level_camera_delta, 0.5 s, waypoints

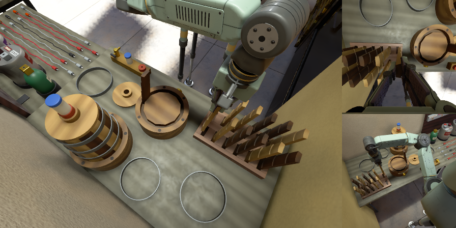R 132 405 231, -6 100 4, -84 -7 54, 11. Base. Camera 652, -1 89 45, 100 1 0

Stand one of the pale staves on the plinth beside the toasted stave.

R317479546497460491489 B500500500
